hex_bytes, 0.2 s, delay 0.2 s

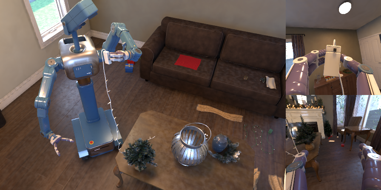R -612 1537 944, 82 16 -54, -55 -3 -84, 126, tips 0 -75 146, 12 74 147, -12 74 147. L -195 713 1060, -67 -37 -64, -73 18 66, 31, tips 0 23 145, 12 -25 146, -12 -27 146. Camera 2342, 1 70 72, 100 -2 0

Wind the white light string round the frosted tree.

8008008008008008000008008008008008008008008008009F977A6B57C788594FDDE800800800800800800800800800
